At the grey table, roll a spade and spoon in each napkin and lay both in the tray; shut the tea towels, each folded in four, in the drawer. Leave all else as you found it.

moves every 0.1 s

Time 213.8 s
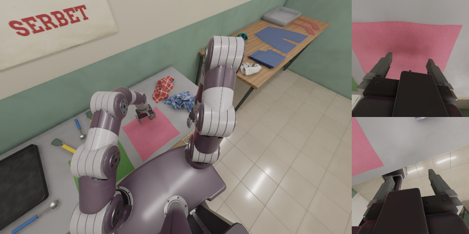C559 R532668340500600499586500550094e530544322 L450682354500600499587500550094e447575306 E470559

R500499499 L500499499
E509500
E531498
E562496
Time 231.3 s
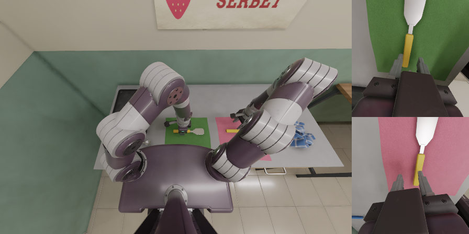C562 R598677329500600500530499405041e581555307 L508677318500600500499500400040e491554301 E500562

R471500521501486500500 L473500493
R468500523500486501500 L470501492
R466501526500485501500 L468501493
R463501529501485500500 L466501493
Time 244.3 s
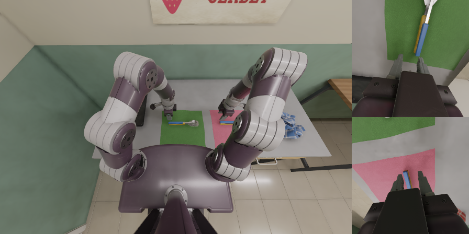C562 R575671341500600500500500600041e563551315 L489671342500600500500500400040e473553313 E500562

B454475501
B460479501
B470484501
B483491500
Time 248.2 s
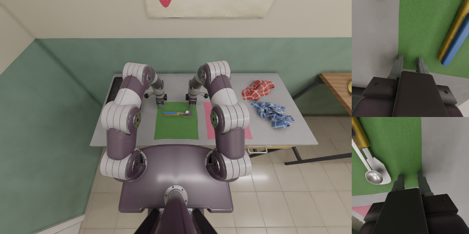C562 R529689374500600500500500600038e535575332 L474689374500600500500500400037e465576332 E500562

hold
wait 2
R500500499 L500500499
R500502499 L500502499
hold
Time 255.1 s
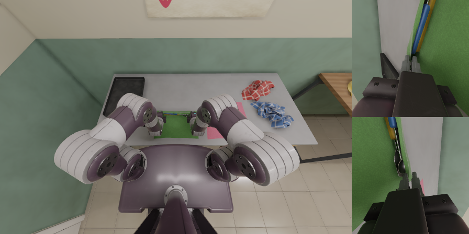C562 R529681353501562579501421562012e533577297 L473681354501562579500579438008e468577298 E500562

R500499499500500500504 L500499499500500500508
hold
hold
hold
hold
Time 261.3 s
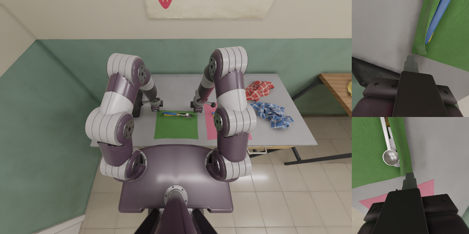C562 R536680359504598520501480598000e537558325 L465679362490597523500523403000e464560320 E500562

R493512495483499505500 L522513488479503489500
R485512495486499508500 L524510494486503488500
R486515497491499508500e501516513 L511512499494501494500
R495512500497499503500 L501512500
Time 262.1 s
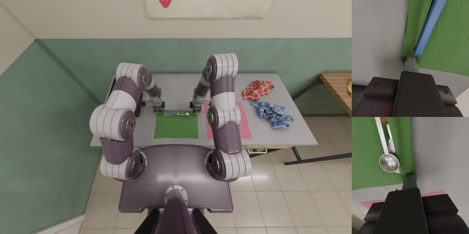C562 R535689358500600500501500600000e538567332 L470689359500600500499500400000e464571325 E500562

Re501502501
R500500499e501502501
Re501501501
Re501501501
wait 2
R500500500 L500500500
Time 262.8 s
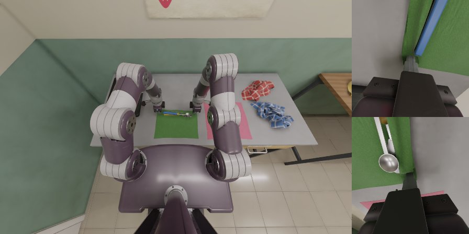C562 R535689359500600500501500600000e538567332 L470690359500600500499500400000e464571325 E500562

R500500502 L500501501
R500500504 L500501504
R500500506 L500501506
R500500509 L500501508
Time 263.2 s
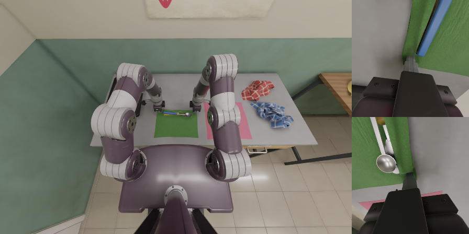C562 R535689361500600500501500600000e538568332 L471690361500600500499500400000e464572326 E500562

R500500510 L500501510
R500500509 L500501509
R500500507 L500501507
R500500504 L500501504
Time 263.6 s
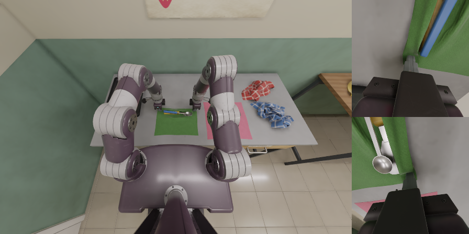C562 R535689365500600500501500600000e539570333 L471690365500600500499500400000e464574328 E500562

hold
hold
hold
R500494499 L500494499
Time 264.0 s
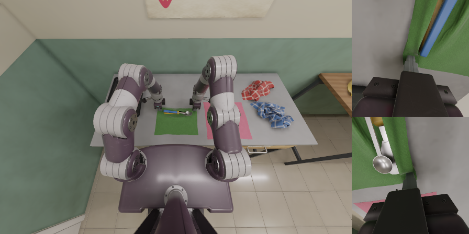C562 R535689365500600500501500600000e539570333 L471689365500600500499500400000e464574328 E500562

R500489497500500500532 L501489497501500500532
R500491491501500500500 L501490491
R500496485502500500500 L501496485502500500500
R499500487 L500501487
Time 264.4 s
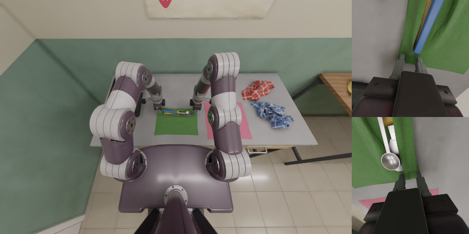C562 R535687361500600502501498600032e539566331 L471687361500600502499502400032e464570325 E500562

R499503491 L500503492
R500506496 L500506496
R501507498 L500506498
R501505499 L500505499
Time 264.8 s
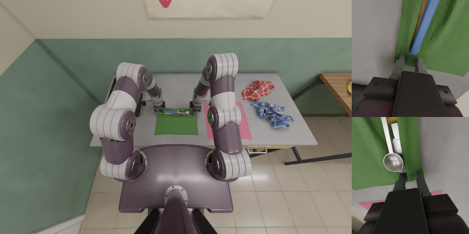C562 R535689359500600502501498600032e538567331 L471689360500600502499502400032e464571325 E500562

R500502499 L500503499
L500501499
R500501499500500500508 L500501500500500500508
R500501502 L500501502
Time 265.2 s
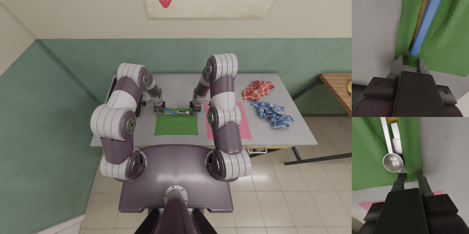C562 R535690360500600502501498600040e538568332 L471690360500600502499502400040e464571325 E500562

R500501504500500500509 L500501504500500500508
R500501505 L500501505
R500501505500500500507 L500501504500500500507
R500501505 L500501504
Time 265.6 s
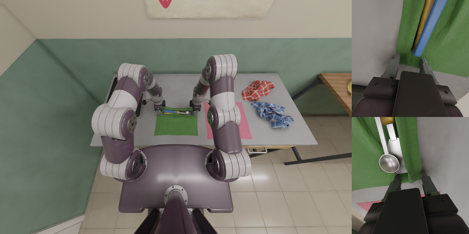C562 R535690362500600501501499600055e538568333 L471690363500600501499501400055e464572326 E500562

R500501504500500500508 L500501504500500500508
R500500504 L500501504
R500500504501500500507 L500501504500500500508
R500500505 L500501504
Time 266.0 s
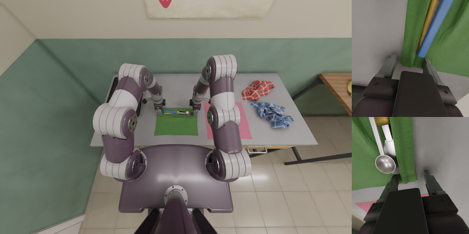C562 R535690364500600501501499600071e538569333 L471690364500600500499500400071e464573327 E500562

R500501504500500500508 L499501504501500500507
R500501504 L499501504
R500500505501500501508 L500501504500500499508
R500500505 L500501505
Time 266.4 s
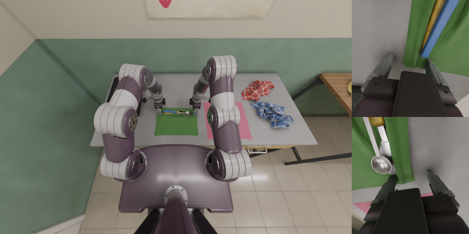C562 R535690366500600500501500600087e539570333 L471690366500600500499500400087e464574328 E500562

R500501504500500500507 L500501504501500500507
R500501503 L500501503
R499500502 L500501502
L500501502
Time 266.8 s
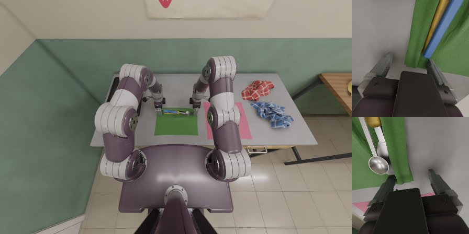C562 R535690367500600500501500600094e539571334 L471690367500600500499500400094e464575329 E500562

hold
R500500500
hold
R500499500501500500488 L500499500501500500488
R500492499 L500492499
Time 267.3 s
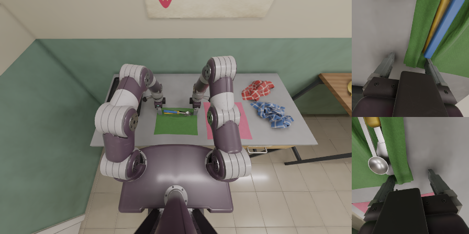C562 R535689367500600500501500600082e539571334 L471690367500600500499500400082e464575328 E500562

R500484498500500500478 L501483498501500500487
R500480496 L502479497
R501481494500500500490 L504482496500500500490
R501486488 L509490495
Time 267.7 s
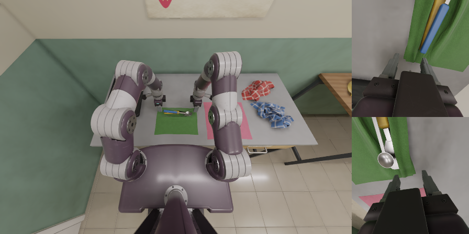C562 R535682365500600500501500600060e539565330 L473682367500600501499501400060e464569325 E500562

R501491481500500500490 L516496493499500500490
R502494471 L526499491
R503495463500500500490 L534499488500500499490
R503496458 L537499487
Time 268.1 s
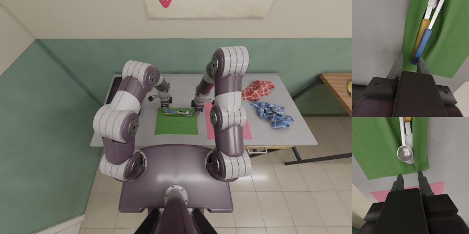C562 R536679352500600501501499600040e539558325 L485682362500600500499500400040e470568323 E500562

R502497458500500500490 L537499488500500500489
R501498463 L533500489
R501498471 L527499491
R501499484 L515499495
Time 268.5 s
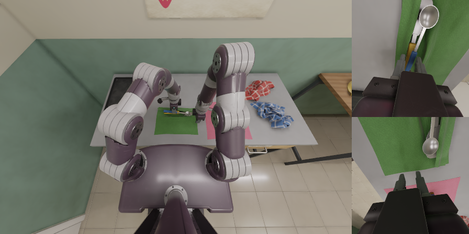C562 R537678338500600501501499600030e539553322 L498682358499600500499500400029e479569320 E500562

hold
hold
R499499499
hold
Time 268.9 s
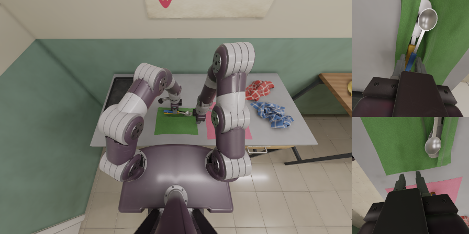C562 R537678337500600500501500600030e539553321 L498682358500600500499500400029e480569320 E500562

hold
L500502499
L501506499
L501508499500501500500
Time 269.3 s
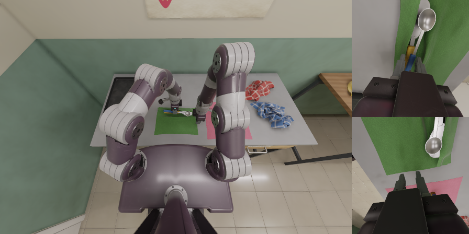C562 R537678337500600500501500600030e539553322 L498684358500600499499499400029e480570321 E500562

L502509500
L502509500
L501508499
L501507498500501499500
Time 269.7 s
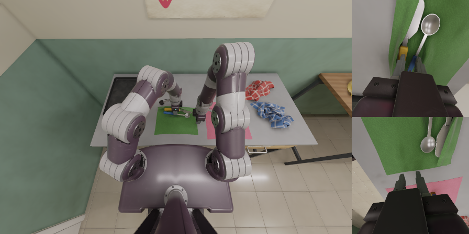C562 R537678337500600500501500600030e539553322 L499686359500600500498500400029e481572322 E500562

L501509498500501499471
hold
hold
hold
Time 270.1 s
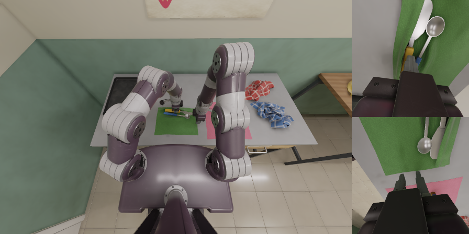C562 R537679337500600500501500600030e539553322 L500686360500600502498502400000e481572322 E500562

L500499500500500500505
hold
hold
hold
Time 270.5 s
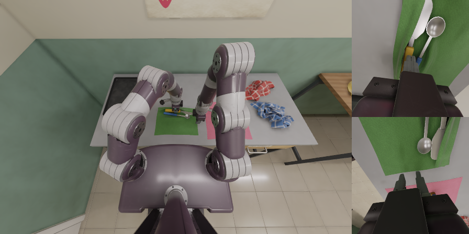C562 R537678337500600500501500600030e539553321 L500686359500600502498502400000e481572321 E500562

hold
L499496498500501500507
L500493498499501500509
L500493497499501500500
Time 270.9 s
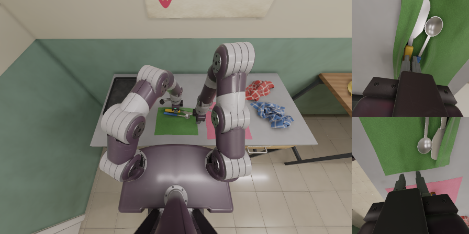C562 R537678337500600500501500600030e539553321 L500684359500600501497501400008e481571321 E500562

L500494496499502500506
L501496494499504500500
L502498492500505500506
L502500490500505500500
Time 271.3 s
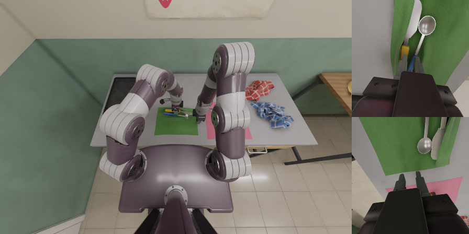C562 R537678337500600500501500600030e539553321 L501683356500600500491500400020e481570320 E500562

L502501488500506500506
L502501488500506500500
L502500490500505500500
L501500494500503500500
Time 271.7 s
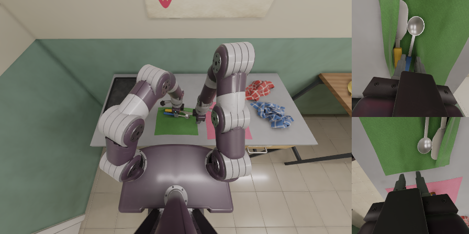C562 R537678337500600500501500600030e539553322 L502684352500600500483500402026e482569318 E500562

hold
hold
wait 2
L500500499
L500502499
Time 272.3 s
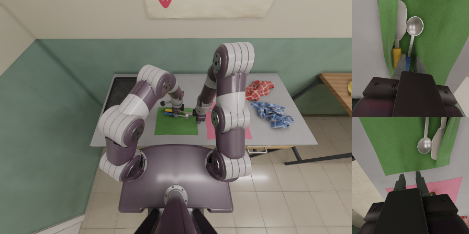C562 R537678337500600500501500600030e539553322 L502684352500600500482500402026e483569318 E500562

L500504499
L499504499
L499504500
L500505500
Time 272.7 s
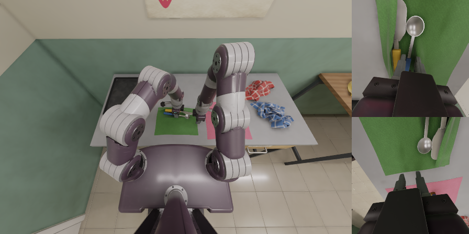C562 R537678337500600500501500600030e539553322 L502687352500600500482500402026e483570319 E500562

L500505499
L499504498
L499503499
L499502499
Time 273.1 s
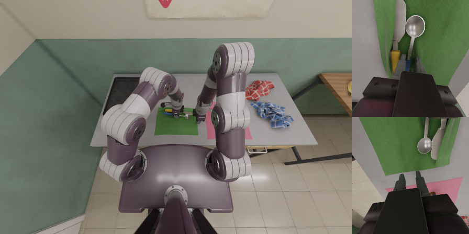C562 R537678337500600500501500600030e539553322 L501689352500600500482500402026e483572319 E500562

L500501499
hold
hold
hold
L499499499500500499474
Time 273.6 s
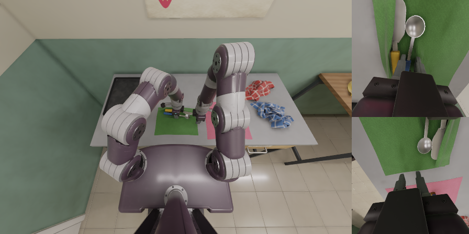C562 R537678337500600500501500600030e539553322 L502689352500600500482500402026e483572320 E500562

hold
hold
hold
L500497500
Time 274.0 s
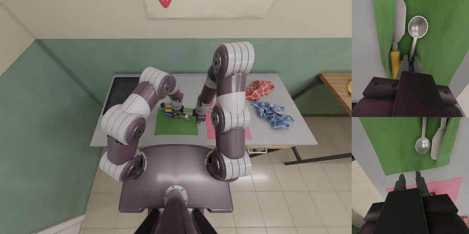C562 R537678337500600500501500600030e539553322 L501689352501600500482500402015e483572320 E500562

L499494499
L498489499
L498485498
L498484498
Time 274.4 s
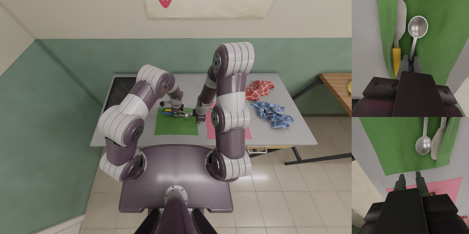C562 R537678337500600500501500600030e539553322 L501684352501600500482500402015e482569318 E500562

L498485499
L498489499
L498495499
hold
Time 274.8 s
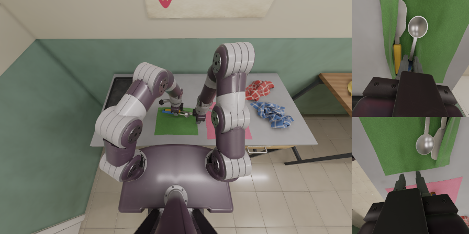C562 R537678337500600500501500600030e539553322 L500680352501600500482500402015e481565317 E500562

L500499499
hold
R498499501 L493498499
R495499505500501500500 L479496498500498500500
R491499509 L465495496500496501500
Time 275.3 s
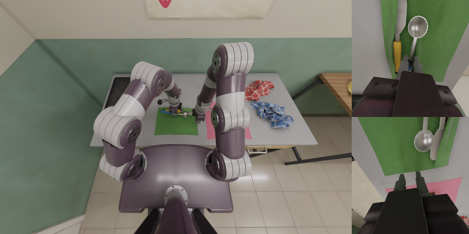C562 R536678338500600500502500600030e538553322 L496680352501600500484500401015e478564317 E500562

R488499512500501500500 L455494495500496501500
R485499514500501500500 L449493495500496500500
R483499516 L446493494500496501500
R482499516501501500500 L449495494500497501500
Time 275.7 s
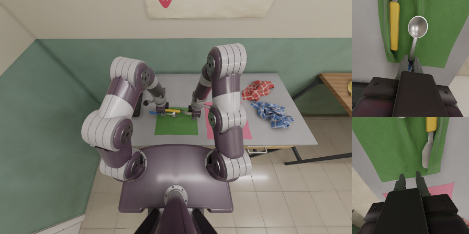C562 R530678345500600500503500600030e534555322 L475677350501600500490500401015e466559316 E500562

R482499515 L455496495500497501500
R481500514500501500500 L461497496500496501500
R479501514500502501500 L468498497500497501500
R476503515 L472499497500498501500
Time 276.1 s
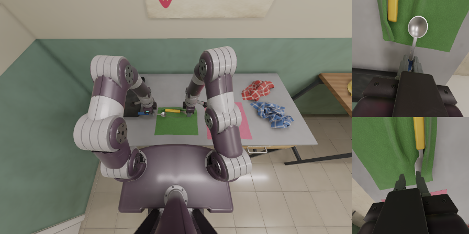C562 R521679351500600500505500600030e529558324 L458676348501600500495500400015e456557315 E500562

R473505515 L474499497
R472506514500501500500 L477500498500498501500
R472506513 L479499498
R475506512501501500500 L483499498500498501500
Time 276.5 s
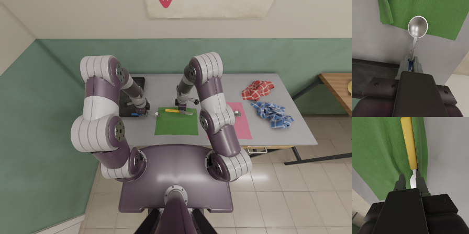C562 R509682358501600500506500600030e522564326 L448676348501600500497500400015e450557315 E500562

R480505509501501501500 L488499498
R488503505 L494499499500499500500
R495501502 L498499499
hold
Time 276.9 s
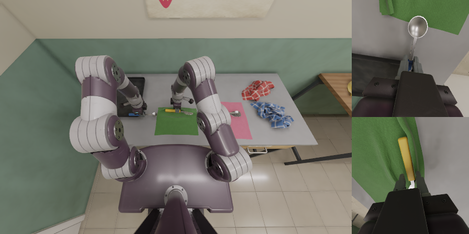C562 R503683361500600500507500600030e519567326 L444676347501600500499500400015e447557314 E500562

hold
hold
hold
R501502497
R502505495
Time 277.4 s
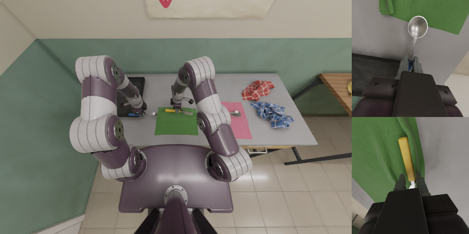C562 R503684361500600500507500600030e519568326 L444676347501600500499500400015e447557314 E500562

R502505496500499500500
R501505498
R500505499
R500505499
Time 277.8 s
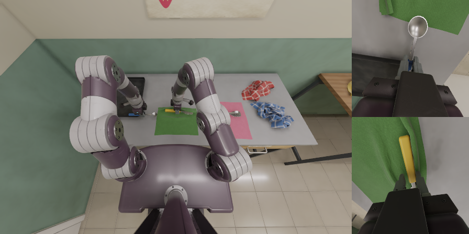C562 R503686361500600501506499600030e518569327 L444676347501600500499500400015e447557315 E500562

R501506498
R501507498
R501503500
R501501498
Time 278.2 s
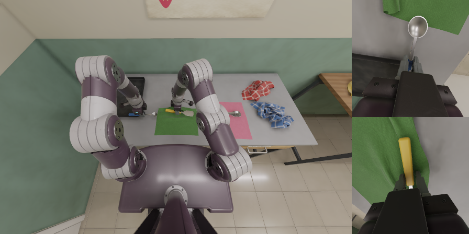C562 R503689360500600500506500600030e518571328 L444676347501600500499500400015e447557314 E500562

hold
hold
hold
R500499500500500500470
hold
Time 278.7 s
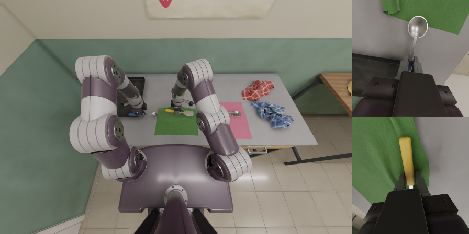C562 R503689360500600500506500600030e518571328 L444676347501600500499500400015e447557314 E500562

hold
hold
hold
hold
